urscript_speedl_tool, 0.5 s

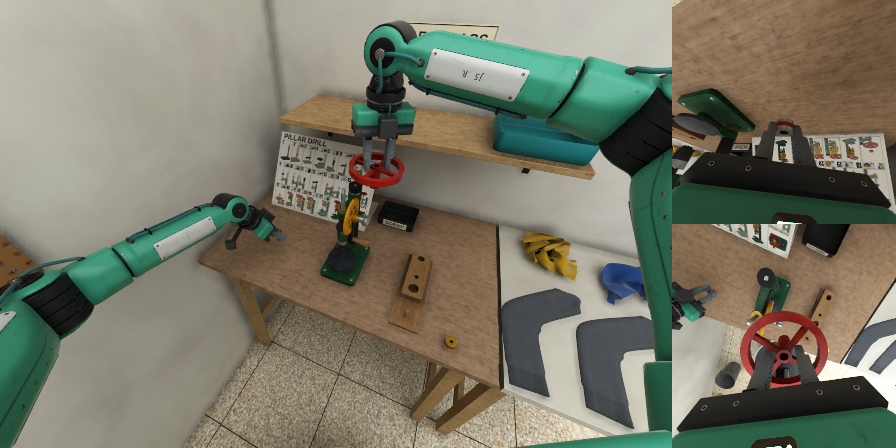R 88 282 499, 0 100 0, 99 0 13, 32. L -182 595 602, 45 82 35, -62 0 78, 23. Head -5 42. Camera 691, 0 67 74, 100 0 0

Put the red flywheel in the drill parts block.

speedl(in_tool([-0.061, 0.116, 0.148, -0.01, 0.00, 0.68]), a=5) # right
rq_move(203) # right
speedl(in_tool([0.043, -0.173, 0.098, 0.20, 0.00, 0.30]), a=5) # left
rq_move(255) # left
set_head([0.00, 0.00])
